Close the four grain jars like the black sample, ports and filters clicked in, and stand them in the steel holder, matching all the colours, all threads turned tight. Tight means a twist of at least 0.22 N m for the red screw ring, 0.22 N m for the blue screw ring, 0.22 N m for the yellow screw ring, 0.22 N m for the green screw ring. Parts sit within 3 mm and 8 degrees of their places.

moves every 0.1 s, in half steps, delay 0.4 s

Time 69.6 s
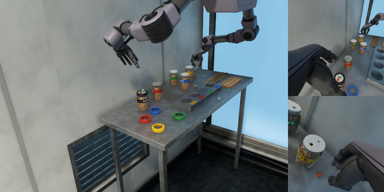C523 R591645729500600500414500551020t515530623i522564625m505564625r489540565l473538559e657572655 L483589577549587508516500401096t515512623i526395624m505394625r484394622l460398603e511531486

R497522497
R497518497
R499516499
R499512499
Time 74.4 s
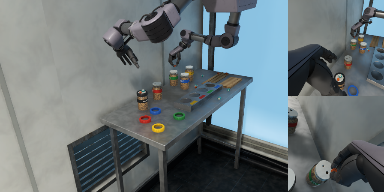C523 R545632696500600500400500503005t515537624i521557625m505557625r488542556l472540551e621578638 L483589577549587508516500401096t515512623i526395624m505394625r484394622l460398603e511531486

hold
R500500500
hold
R500502500
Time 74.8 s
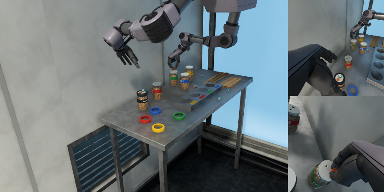C523 R544634696500600500400500502005t515537624i521557625m505557625r488542556l472540551e621578638 L483589577549587508516500401096t515512623i526395624m505394625r484394622l460398603e511531486

R503504500501500504500
R506508500503500509500
R506510500
R501508501
R499506501
R500506500
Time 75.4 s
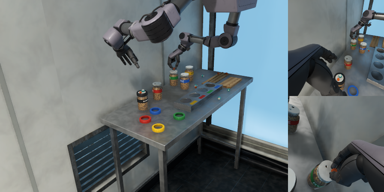C523 R544635696498600500400498502005t515537624i521557625m505557625r488542556l472540551e622579638 L483589577549587508516500401096t515512623i526395624m505394625r484394622l460398603e511531486

hold
R500502500
Rt500513496r500501499l500501500
hold
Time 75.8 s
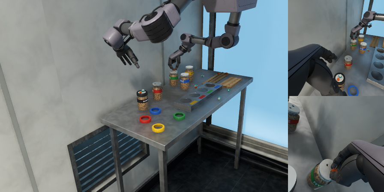C523 R545637696496600501400496502005t515537624i521557625m505557625r488542556l472540551e623579638 L483589577549587508516500401096t515512623i526395624m505394625r484394622l460398603e511531486

Rt500510497i500494498m500496498
R500500500500498500500t501503499i500498499m500498499r500499501l500499500
Rt501500500i500501500m500499500r500499501
Rt501499500m500501500
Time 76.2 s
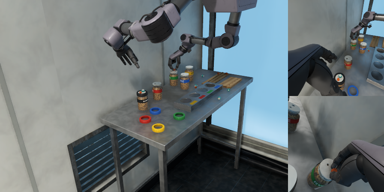C523 R545637696496600501400496502005t514537624i521557625m505557625r488543556l472540551e623579638 L483589577549587508516500401096t515512623i526395624m505394625r484394622l460398603e511531486

Rt500499500i500501500
hold
R500500500t500497500i500503500m500503500
Rt500495500i500504500m500504500
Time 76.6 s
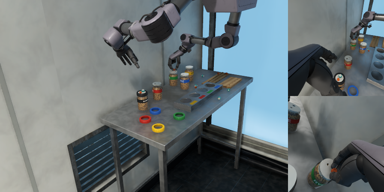C523 R545637696496600501400496501008t515535624i522559625m505558625r488542556l472540551e623579638 L483589577549587508516500401096t515512623i526395624m505394625r484394622l460398603e511531486

hold
Rt500496500
Rt500499500r500499503l500499503
R500498500r500499505l500499504
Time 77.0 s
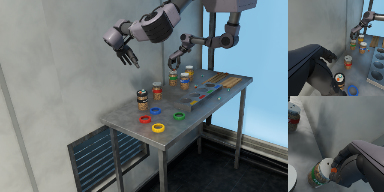C523 R545637696496600501400496501013t515533624i522562625m505561625r488542556l472540551e623579638 L483589577549587508516500401096t515512623i526395624m505394625r484394622l460398603e511531486

R500490500m500501500r500498506l500499506
R500484500r500499506l500499505
R503480500r500499505l500499504
R511480503
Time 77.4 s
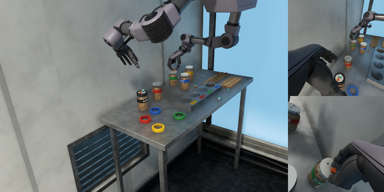C523 R545637696496600501400496501018t515530624i522564625m505563625r488541559l473539553e623579638 L483589577549587508516500401096t515512623i526395624m505394625r484394622l460398603e511531486

R536482512
R560486523500500497500l500500501
R571492526499500496500
R563494523499500496500
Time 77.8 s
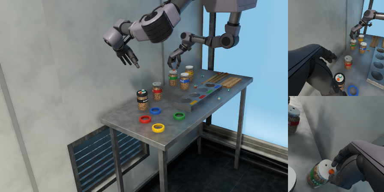C523 R546633696496600501400496501018t515530624i522564625m505563625r489540565l473537559e624579638 L483589576549587508516500401096t515512623i526395624m505394625r484394622l460398603e511531486

R549498517
R534500512499500499500
R518500508499500499500
R508498503
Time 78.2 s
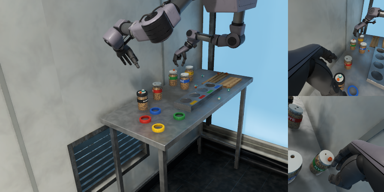C523 R559631701498600501400498501018t515530624i522564625m505563625r489540566l473537560e636579643 L483589577549587508516500401096t515512623i526395624m505394625r484394622l460398603e511531486

R501500499
hold
hold
hold
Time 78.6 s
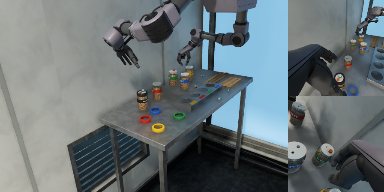C523 R564630703499600500400499501019t515530624i522564625m505563625r489540566l473538560e641578645 L483589577549587508516500401096t515512623i526395624m505394625r484394622l460398603e511531486

Rt500499501i500502501m500499500
Rt500490502i501512503m500492494
Rt499475502i502526502m500482477
Rt500465499i503535499m500483462
Rt500467497i503529497m500491460
Rm500497475
hold
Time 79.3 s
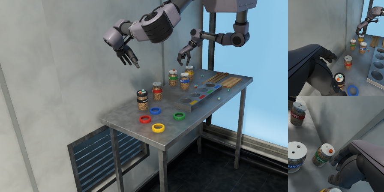C523 R564631703499600500400499501030t515520626i523576628m505554617r489540566l473538560e641578645 L483589577549587508516500401096t515512623i526395624m505394625r484394622l460398603e511531486

Rm500499495
hold
hold
Rm500500499
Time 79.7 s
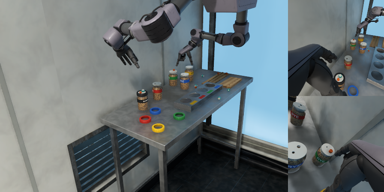C523 R564631703499600500400499501070t515489623i526603625m505544578r489540566l473538560e641578645 L483589577549587508516500401096t515512623i526395624m505394625r484394622l460398603e511531486

hold
R503496503500502500500t500508501i500497500
R510488507500506500500t500511501i499494500
R522488518500514500500t500513501i499492500
R539496530500528500500t500511500i499493499
R554506540500540500500t500511500i499492499
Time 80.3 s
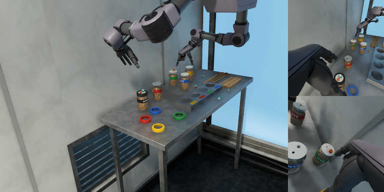C523 R564631703499600500400499501070t515488623i526603625m505543575r489540566l473538560e641578645 L483589577549587508516500401096t515512623i526395624m505394625r484394622l460398603e511531486

R562514546500548500500t500511500i499491500
R568520552500556500500t500512500i499490500
R565522549500558500500t500512500i499489500
R565524546501560499500t500510500i499489500
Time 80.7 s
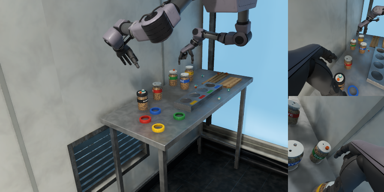C523 R570629707500600500401500516050t515503624i525592626m505543574r489540566l473538560e649576646 L483589577549587508516500401096t515512623i526395624m505394625r484394622l460398603e511531486

R564524542501558499500t500508500i499489500
R561524536501558499500t500507500i499489500
R561524533501558499500t500507500i499489500
R563524529501558499500t500507500i499495500
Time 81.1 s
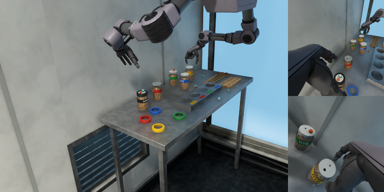C523 R583633718499600499415500553030t515517624i523580626m505543574r489540566l473538560e659574646 L483589577549587508516500401096t515512623i526395624m505394625r484394622l460398603e511531486

R566524526501558499500t500503500i500495500
R566524523501560499500t500503500
R564522522501558499500t500502499i499494499m500500499l500500499
R566522518501558499500t500501500i500499500m500500499l500500499
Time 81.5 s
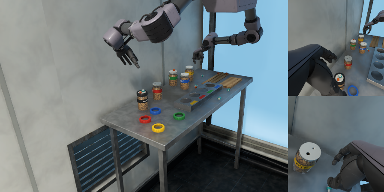C523 R596638725500600500444500583014t515526624i522566626m505543574r489540566l473538560e662573644 L483589576549587508516500401096t515512623i526395624m505394625r484394622l460398603e511531486

R570524516500560500500t500501500m500501500l500500501
R570524514500560500500m500500501l500500501
R572524512501560499500i500501500
R573524511500560497500
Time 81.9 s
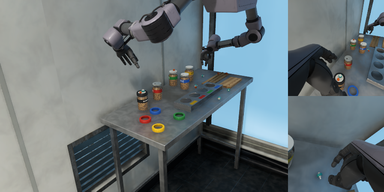C523 R610642730500600500483500599008t515530624i522561625m505543574r489540566l473538559e664573644 L483589577549587508516500401096t515512623i526395624m505394625r484394622l460398603e511531486

R576524508499560499500
R576522508500558500500
R581524504500556500500
R578524504500552500500
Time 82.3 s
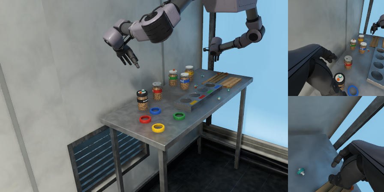C523 R625647733500600500526500597008t515530624i522563626m505544575r489540566l473537560e664572646 L483589577549587508516500401096t515512623i526395624m505394625r484394622l460398603e511531486

R568522502499544499500
R555516503500534497500
R540512501501524499500
R527508499500514500500
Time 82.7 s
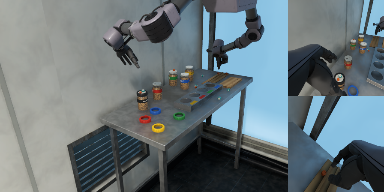C523 R641652734499600500562501578008t515530624i522563626m505544575r489540566l473537560e665571650 L483589577549587508516500401096t515512623i526395624m505394625r484394622l460398603e511531486

R514504500500508500500
hold
R500500500
hold
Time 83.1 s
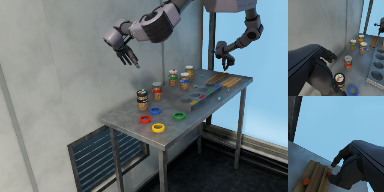C523 R652656735500600500578500562008t515530624i522563626m505544575r489540566l473537560e665570652 L483589577549587508516500401096t515512623i526395624m505394625r484394622l460398603e511531486

hold
hold
R499504499t500498500i500502500
R496510496
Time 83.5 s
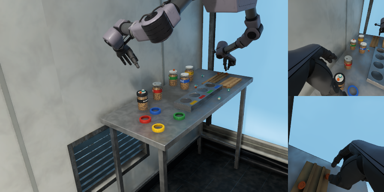C523 R653656735500600500580500560008t515530624i522563626m505544575r489540566l473537560e665570653 L483589577549587508516500401096t515512623i526395624m505394625r484394622l460398603e511531486

R495514494
R497516494499498499500
R497518494
R497520497
R499518499
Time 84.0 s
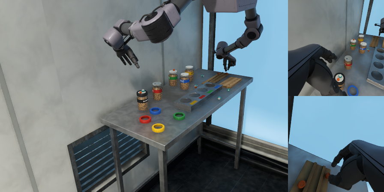C523 R653657734500600500580500560011t515528624i522565626m505544575r489540566l473537560e663571652 L483589577549587508516500401096t515512623i526395624m505394625r484394622l460398603e511531486

R500514500t500502500i500498500
Rt500505500i500495500
Rt500505500
R500500500t500504500i500495500
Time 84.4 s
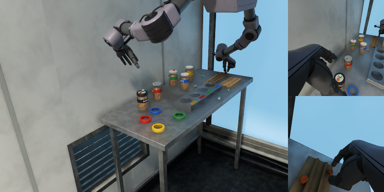C523 R652661733500600500579500561011t515528624i522565626m505544575r489540566l473537560e660572652 L483589576549587508516500401096t515512623i526395624m505394625r484394622l460398603e511531486

Rt500504500i500495500
Rt500504500i500495500
Rt500501500i500497499
Rt501505498i500494497m500500498r500500499l500500499
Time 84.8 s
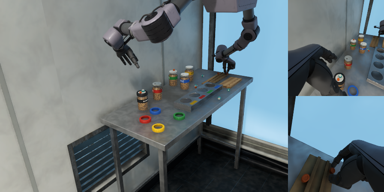C523 R652662733500600500579500561005t515532624i522560626m505544575r489540566l473537560e659572652 L483589577549587508516500401096t515512623i526395624m505394625r484394622l460398603e511531486

Rt501509497i499490496m500500497r500500497l500500497
Rt501512496i499489496m500500497
Rm500500497r500500497
Rt502511497m500500497r500500497l500500498
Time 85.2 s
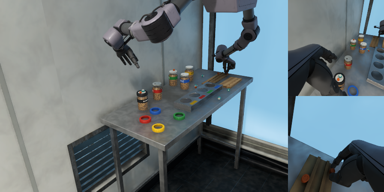C523 R652662733500600500579500561003t515533625i521558626m505544575r489540566l473537560e659572652 L483589577549587508516500401096t515512623i526395624m505394625r484394622l460398603e511531486

R497496500t504510497m500500497l500500498
R493488498500498500500i499489496m500500497r500500497l500500498
R478478494500492500500m500500497r500501497l500500498
R455468487500486500500
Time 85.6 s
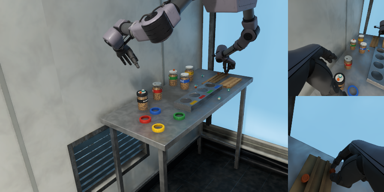C523 R652663733500600500579500561000t513535624i521557625m505544571r489540562l473537557e659572652 L483589577549587508516500401096t515512623i526395624m505394625r484394622l460398603e511531486

R424458478500474500500m500500497r500501498l500501498
R405452474499464501500
R396450471499456501500m500500497r500501498l500501498
R388448471500450500500
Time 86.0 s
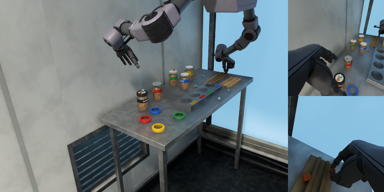C523 R649659732501600500577500564000t514535624i521557625m505544567r489540559l473538554e661572650 L484589577549587508516500401096t515512623i526395624m505394625r484394622l460398603e511531486

R386450470500448500500
R388450468499448501500m500501499r500501499l500501499
R388450468499448501500
R386452470500446503500
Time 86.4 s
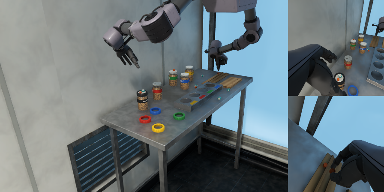C523 R629649727500600499557500582000t514535624i521557625m505544564r488542557l473539552e659575641 L483589577549587508516500401096t515512623i526395624m505394625r484394622l460398603e511531486

R386456470500450503500
R391460471499454501500
R402472474500462500500
R420486479500470500500
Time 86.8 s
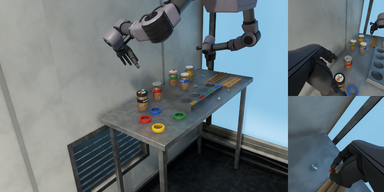C523 R605638720501600499522500598001t514535624i521557625m505545563r488543555l472539551e650578633 L483589577549587508516500401096t515512623i526395624m505394625r484394622l460398603e511531486

R448506486499482501500
R471520492499490501500
R489518497
R497508497500498500500
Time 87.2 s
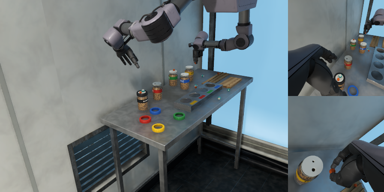C523 R583631715501600500491500600001t514535624i521557625m505545563r488543555l472540551e637579628 L483589577549587508516500401096t515512623i526395624m505394625r484394622l460398603e511531486

hold
hold
hold
hold
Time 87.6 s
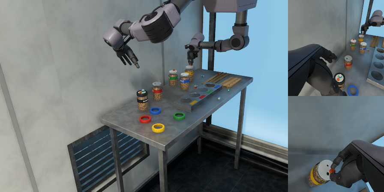C523 R577634713501600499484501599001t514535624i521557625m505545563r488543555l472540551e634579627 L483589577549587508516500401096t515512623i526395624m505394625r484394622l460398603e511531486

R500504500501500501500
R500506500504500502500
R501506499504500502500
R500506500504500502500t504511497l500501500
R500508500
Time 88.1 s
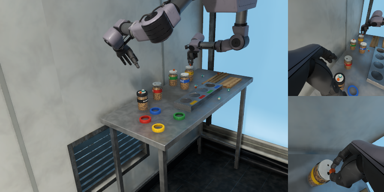C523 R577634713500600499484501599001t514535624i521557625m505545563r488543555l472540551e634579627 L483589577549587508516500401096t515512623i526395624m505394625r484394622l460398603e511531486

R500508500
R500508500
R500506500
R500504500
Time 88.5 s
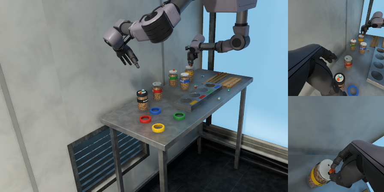C523 R578635713499600502484498599001t514535624i521557625m505545563r488543555l472540551e635579626 L483589577549587508516500401096t515512623i526395624m505394625r484394622l460398603e511531486

hold
hold
hold
Rt502506499i499494498
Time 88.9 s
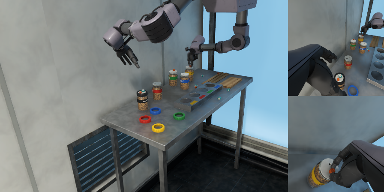C523 R578637713499600502484498599001t515535624i521557625m505545563r488543555l472540551e635579626 L483589577549587508516500401096t515512623i526395624m505394625r484394622l460398603e511531486

Rt500500499i500499500
Rt500499500i500501500
hold
Rt500499500i500501500
Ri500501500
Rt500495500i500505500m500500501r500500501
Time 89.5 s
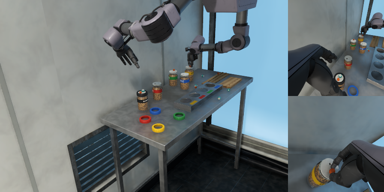C523 R577637713499600502484498599003t514533624i521558626m505545563r488543555l472540551e635579626 L483589577549587508516500401096t515512623i526395624m505394625r484394622l460398603e511531486

Rt501495500i501506500m500499505r500498505l500498504
Rt501497500m500499506r500498507l501497506
Ri500502500m500500506r500498508
Rm500500506l500499504
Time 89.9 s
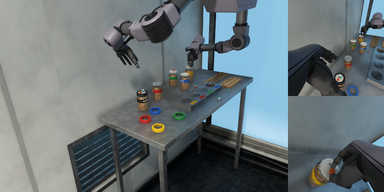C523 R578637713499600502484498599005t514532624i522560626m505545563r488543555l472540551e635579626 L483589577549587508516500401096t515512623i526395624m505394625r484394622l460398603e511531486

R500492500m500500505r500500504l500500503
R501484499500498500500t500502501i500498500m500500504r500500502
R504480496500496500500t500504500i499495499r500500501
R512478492500490500500t500501500i500499500m500500501
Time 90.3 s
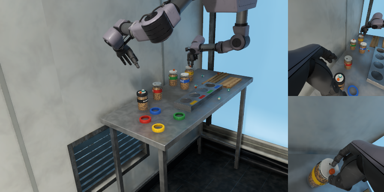C523 R578637713499600502484498599011t515528624i522565626m505544569r489540563l473537557e635579626 L483589577549587508516500401096t515512623i526395624m505394625r484394622l460398603e511531486

R519482485499470499500
R526488478499450499500t500499500
R528492477497438500500
R528494477497436500500
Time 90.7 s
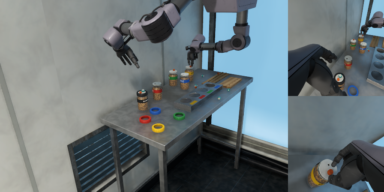C523 R578633712499600502482498598007t515530625i522562625m505544574r489540566l473538559e637579625 L483589577549587508516500401096t515512623i526395624m505394625r484394622l460398603e511531486

R523496481499444499500
R522498482499456499500
R513500488497472500500
R506500495499488501500
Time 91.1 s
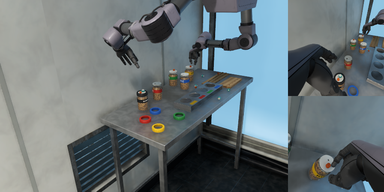C523 R583631708500600501448499586009t515530624i522563626m505544574r489540566l473538559e652577626 L483589576549587508516500401096t515512623i526395624m505394625r484394622l460398603e511531486

R501500499
hold
hold
B500501500
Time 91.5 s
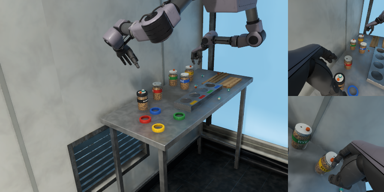C523 R587631705500600500427500568009t515530624i522563626m505544574r489540566l473538559e660575629 L484589577549587508516500401096t515512623i526395624m505394625r484394622l460398603e511531486

B500510500
B500525500
B500539500
B500544500
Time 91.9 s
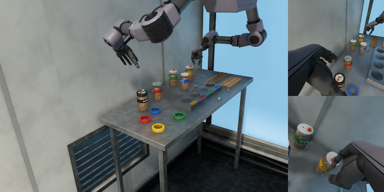C523 R587631704500600500426500568009t515530624i522563626m505544574r489540566l473538559e660575629 L483589577549587508516500401096t515512623i526395624m505394625r484394622l460398603e511531486

B500539499
B500524499
hold
hold
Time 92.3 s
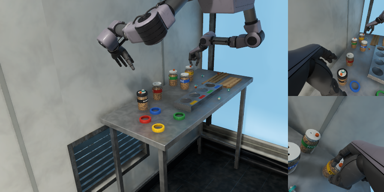C523 R578631694500600500426500568009t515530624i522563626m505544574r489540566l473538559e651575619 L474589566549587508516500401096t515512623i526395624m505394625r484394622l460398603e502531476

hold
hold
hold
hold
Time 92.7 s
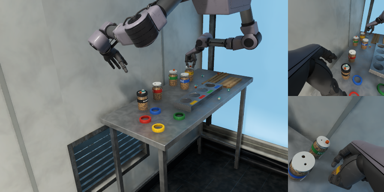C523 R574631689500600500427500568009t515530624i522563626m505544574r489540566l473538559e647575614 L470589562549587508516500401096t515512623i526395624m505394625r484394622l460398603e497531471

R503510492
R506524483
R511542471
R515556464
R517570457
